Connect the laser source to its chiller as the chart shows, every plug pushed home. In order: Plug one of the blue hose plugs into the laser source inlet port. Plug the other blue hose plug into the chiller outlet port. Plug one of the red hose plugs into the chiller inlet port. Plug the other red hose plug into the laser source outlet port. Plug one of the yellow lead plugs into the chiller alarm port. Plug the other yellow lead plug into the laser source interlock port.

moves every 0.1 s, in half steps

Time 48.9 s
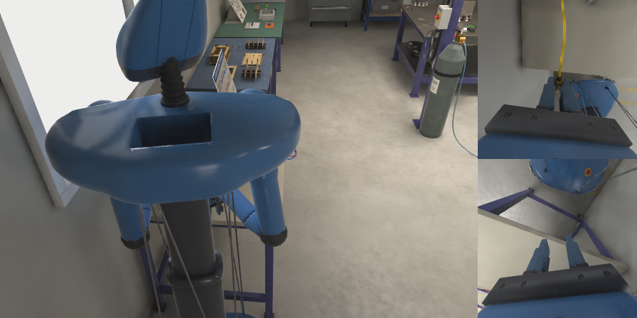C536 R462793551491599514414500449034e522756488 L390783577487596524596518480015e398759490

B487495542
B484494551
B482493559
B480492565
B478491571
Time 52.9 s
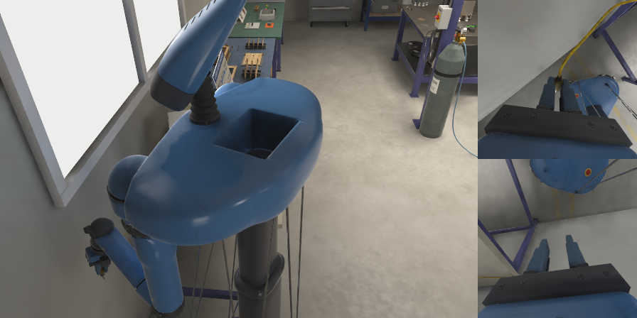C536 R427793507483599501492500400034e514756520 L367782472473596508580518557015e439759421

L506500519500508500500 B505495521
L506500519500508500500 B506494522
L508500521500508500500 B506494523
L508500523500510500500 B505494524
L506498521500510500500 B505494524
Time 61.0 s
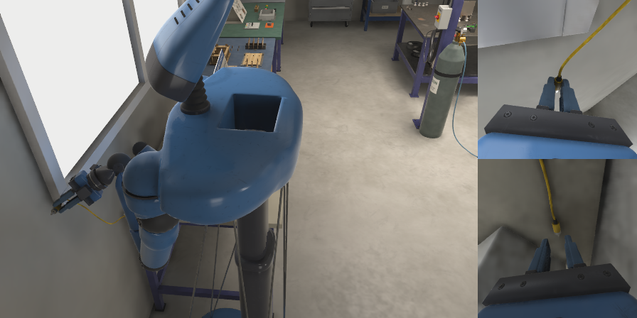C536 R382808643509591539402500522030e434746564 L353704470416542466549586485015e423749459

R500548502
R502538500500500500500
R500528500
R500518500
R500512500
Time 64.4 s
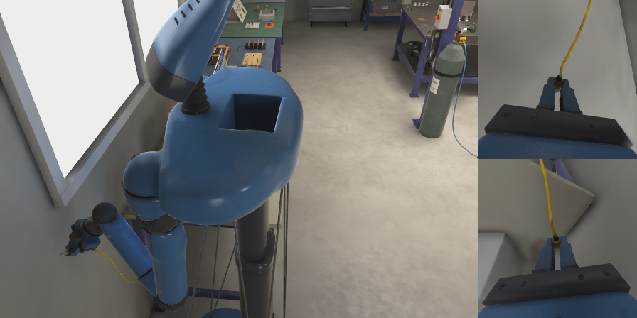C536 R375790595478589539413500451015e457758536 L352750464434575506544544422015e441759428

R484464388502442502500 L497572472469550485500
R486464388502444502500 L499570470469550487500
R486464388502444502500 L497562468469548489500
R486464386502442504500 L493554461469548491500
R486466392500444504500 L492542459472544493500
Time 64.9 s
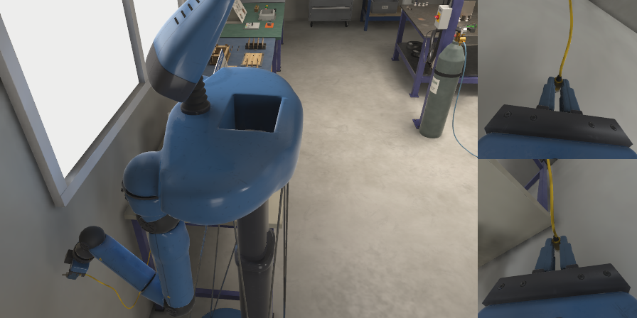C536 R371780564458587524451500413015e467759531 L351769455447584510504515401015e447759425

R489470403500452502500 L493530461476538498500
R491476423500462502500 L495520469482528498500
R495484449500474502500 L496512480488518499500
R497492472500484500500 L497504488494510499500
hold
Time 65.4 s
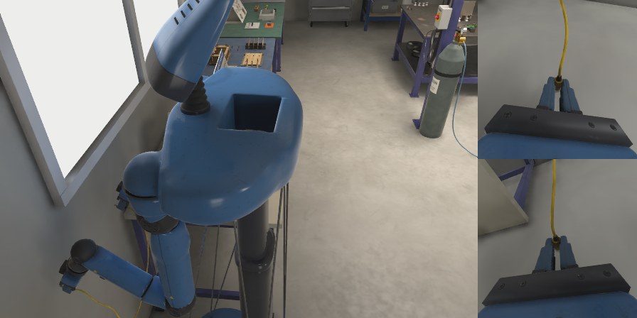C536 R368774546451587511480501402015e468759531 L349774448451587510481501402015e447759425

hold
R500500500
hold
hold
hold
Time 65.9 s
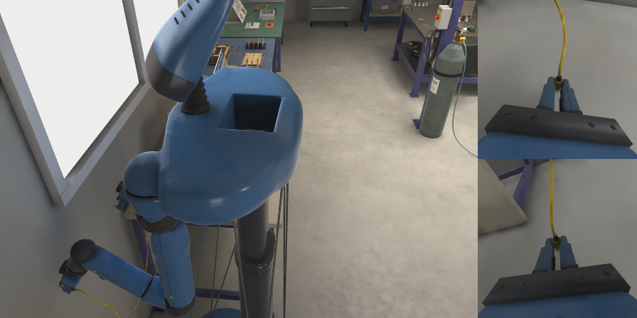C536 R368774546451587510480500402015e468759531 L349774448451587510480500402015e447759425

hold
hold
hold
hold
hold
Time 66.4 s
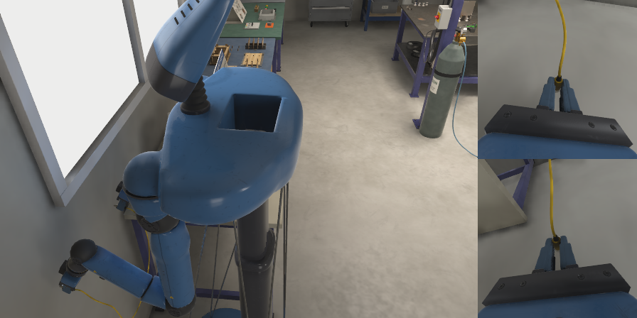C536 R368774546451587510480500402015e468759531 L349774448451587510480500402015e447759425

hold
hold
hold
hold
hold
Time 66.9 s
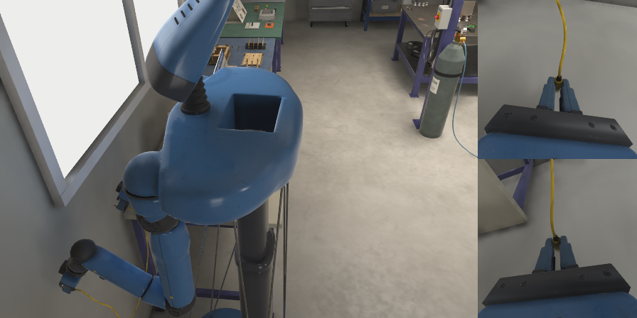C536 R368774546451587510480500402015e468759531 L349774448451587510480500402015e447759425

B496500500
B488499501
B479499501
L508496499500500502500 B471498501
R510494499500500502500 L510494499 B463498501
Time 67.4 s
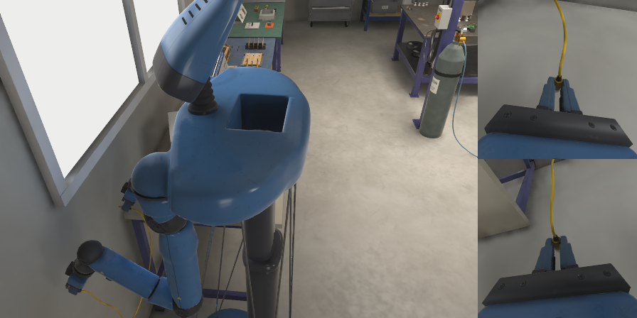C536 R375774545451587510481500402015e476759530 L357774446451587510481500402015e456759424

B456497501
B450497501
B444496502
B440496502
B436496502
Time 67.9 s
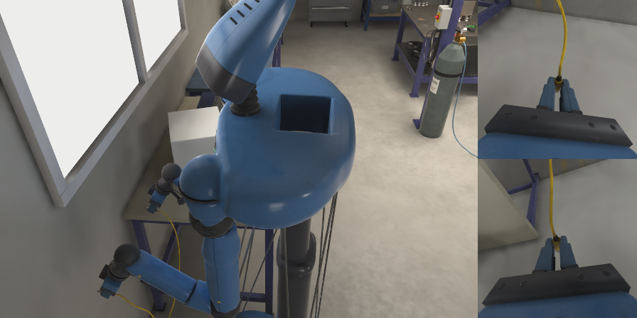C536 R404774541451587510481500402015e505759526 L386774442451587510481500402015e485759420

B433496502
R502498498 B432496502
B432496502
B432496503
B434496503
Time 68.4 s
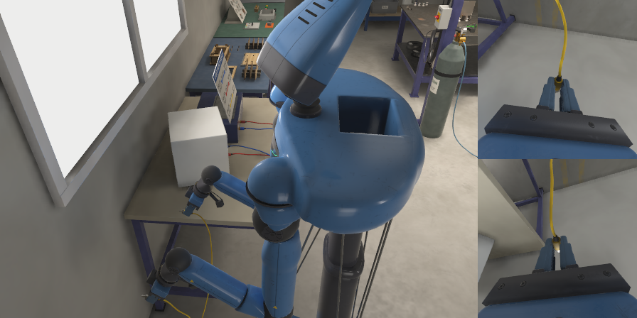C536 R442774535451586509482500402015e542759522 L424774436450586509482500402015e523759415

B437496502
B440496501
B445497502
B451497502
B458497501
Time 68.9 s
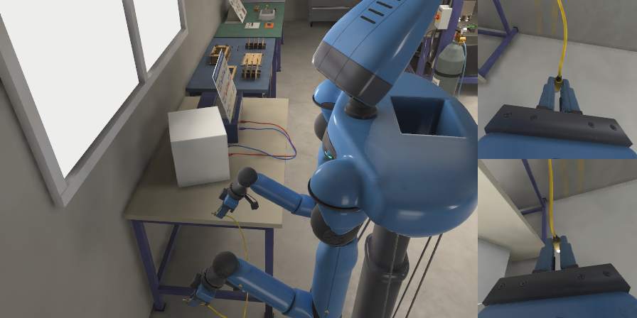C536 R474774531450586509483500401015e573759518 L457774432450586509483500401015e555759412

B465498501
B472499501
B480499501
B489499500
B496499500
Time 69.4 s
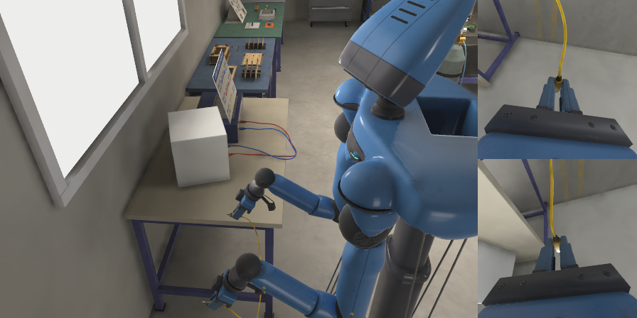C536 R487774529450586509483500401015e587759517 L471773430450586509483500401015e569759410

B496496500
B492490501
B487484501
B482479502
B478474502
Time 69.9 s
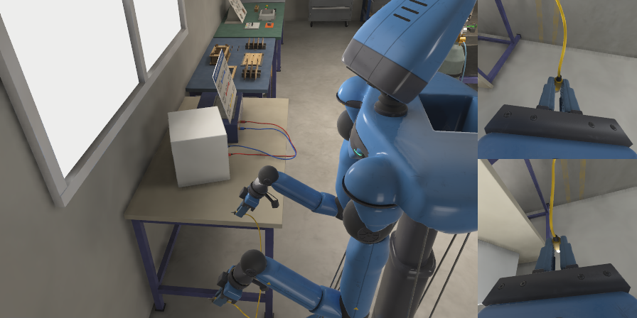C536 R492774534451587509483501401015e593759522 L476774435451587509484501401015e576759416

B475470502
B472467502
B470464503
B469462503
B468461503
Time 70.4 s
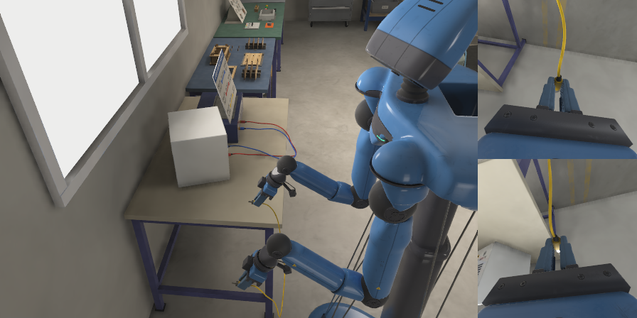C536 R510774549451587508484500401015e611759538 L495774450450587508484500401015e595759431

B468462503
B469463503
B470464502
B472467502
B475470502
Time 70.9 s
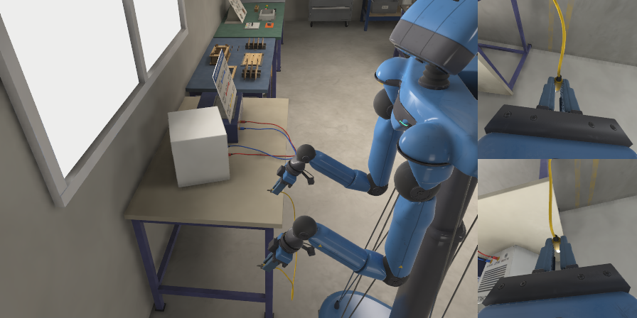C536 R530774566450586507485500401015e630759556 L516774467450586507485500401015e615759449

B479475502
B483479502
B487485501
B492490500
hold
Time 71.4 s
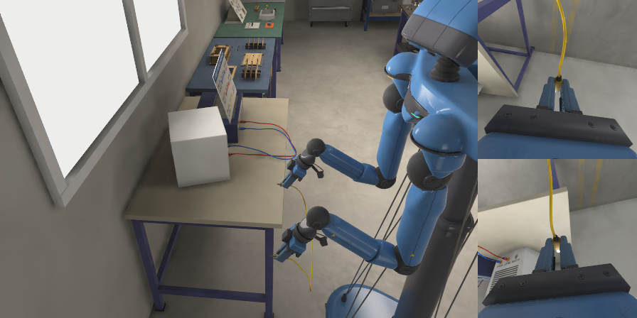C536 R540774574450586507486500401015e640759565 L526774475450586507486500401015e625759458

B499497500
B500493500
B500486500
B500480500
B500474500
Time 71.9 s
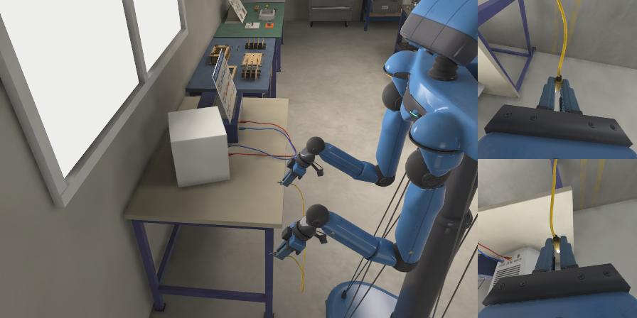C536 R540774579451587508486501401015e641759570 L527774480450586508486501401015e626759463

B500469500
L500500504498500500500 B500465500
B500460500
B500456500
L502498502 B500452500
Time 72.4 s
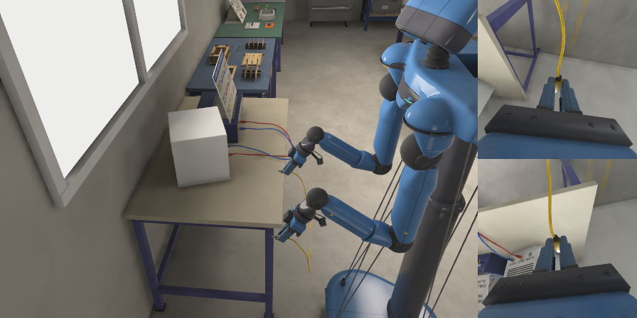C536 R543774600450587508486500401015e644759591 L529774501450587507486500401015e629759484

B500448499
B500445499
B500443500
B500442500
B500440499
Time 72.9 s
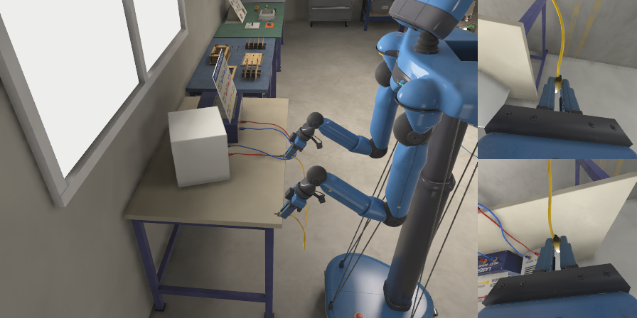C536 R547774631450587507486500401015e648759621 L534774532450587507486500401015e633759514

B500439499
B500440500
B500440500
B500440499
B500442499
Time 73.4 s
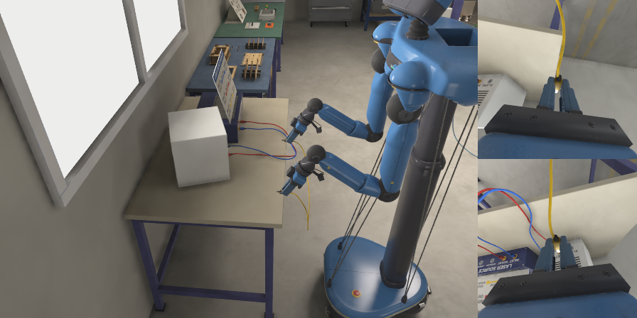C536 R552774665450587507485500401015e653759655 L538774566450587507485500401015e638759548

B500445500
B500448500
B500451500
B500454500
B500458500
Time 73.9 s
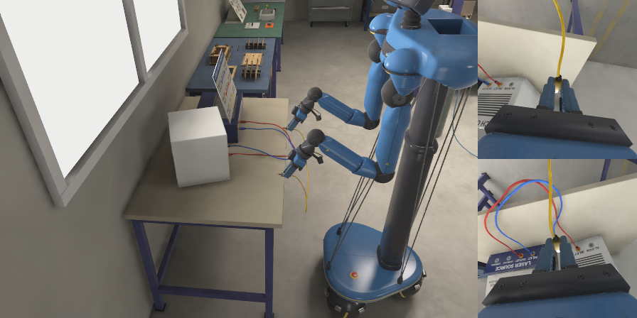C536 R556774693450587507485500401015e657759683 L542774594450587507485500401015e642759576

B500463499
B500468499
B500473500
B500479500
B500484500
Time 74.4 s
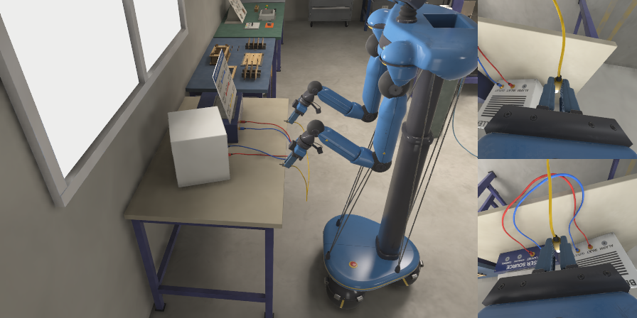C536 R559774710450587507485500401015e659759700 L545774611450587507485499401015e644759593

B500490500
B500495500
B503493500
B510482500
B517469500
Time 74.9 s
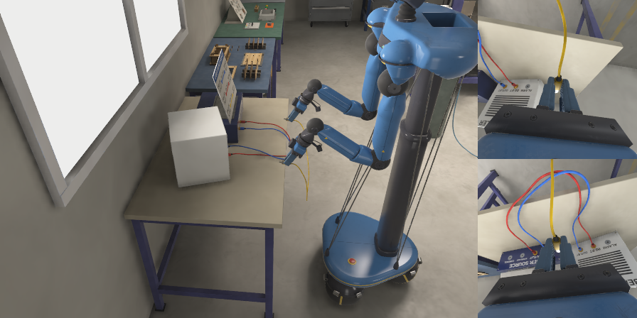C536 R558773714450586508485501401015e658759706 L544774616450586508485500401015e643759599

B523459500
B526453500
B527451500
B525453500
B522460500
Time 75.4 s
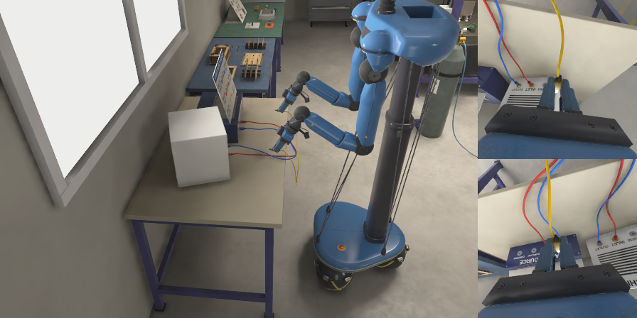C536 R547775744451587507485500401015e648759733 L533774645451587507485499401015e633759626

B516471500
B509484500
hold
hold
hold
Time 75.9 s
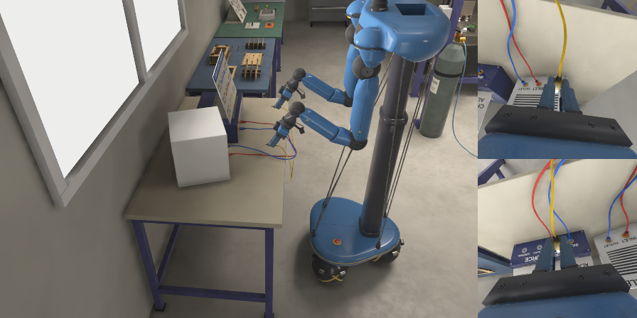C536 R544774752450587507485500401015e645759742 L530774653450587507485499401015e630759635

hold
hold
hold
hold
hold
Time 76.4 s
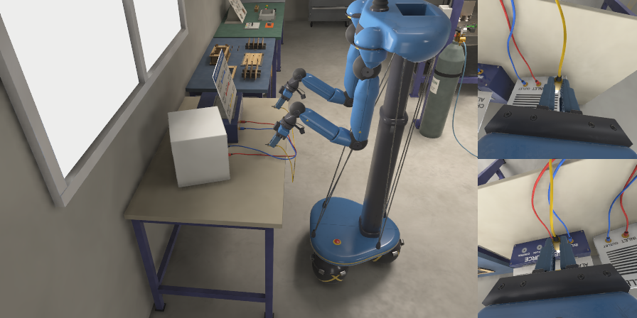C536 R544774752450587507485500401015e645759742 L530774653450587507485499401015e630759635

hold
hold
hold
hold
hold
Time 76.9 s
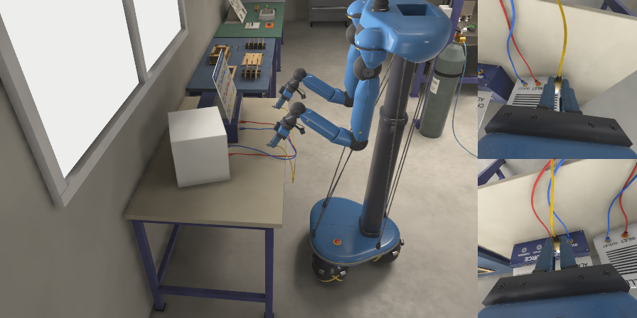C536 R544774752450587508485500401015e645759742 L530774653450587507485500401015e630759635

hold
hold
hold
hold
hold
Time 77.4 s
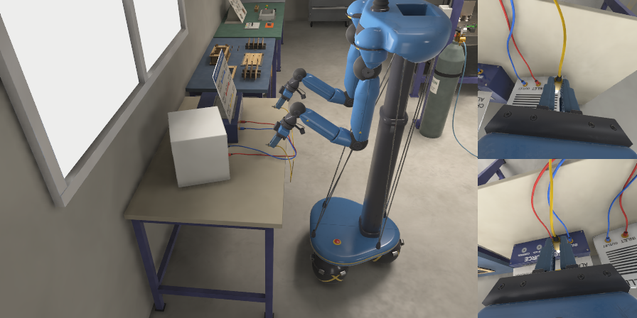C536 R544774752450587508485500401015e645759742 L530774653450587507485500401015e630759635

hold
hold
hold
hold
hold
